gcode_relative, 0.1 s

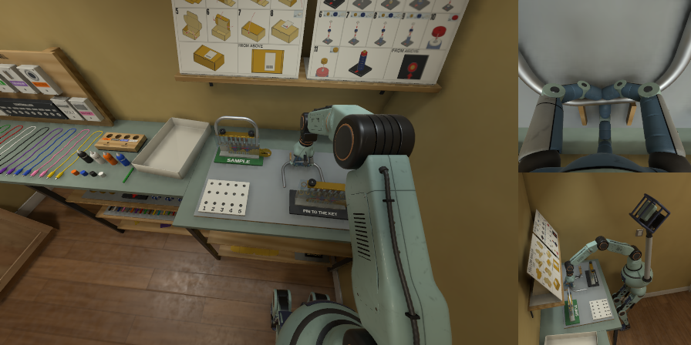R 608 74 10, 2 0 -100, 49 87 1, 8, tips 0 -11 130, 7 -1 129, -15 9 131. Base. Camera 47 217 665, 60 6 -80, 10 -100 0

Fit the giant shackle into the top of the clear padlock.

G91 G1 X1.4 Y0.6 Z3.3 A-0.3 B-1.9 C-0.2 S0.0
